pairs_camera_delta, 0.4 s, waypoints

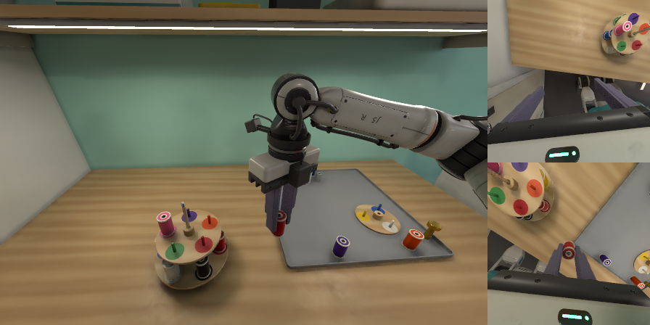R 76 127 400, 1 87 50, 84 -28 47, 29. L -355 102 175, 0 87 50, 94 -17 30, 128. Base. Head -20 30. Camera 472, 0 -87 -50

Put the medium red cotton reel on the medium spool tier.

R: position x=-139 y=-4 z=-16 rotation rx=+0.5 ry=-3.7 rz=-1.5 grip=-6 | L: position x=+0 y=+0 z=+0 rotation rx=+0.0 ry=+0.0 rz=-0.1 | base forward=+0 left=+0 turn_left=+0.0 | head pan=+0.1 tilt=+0.1
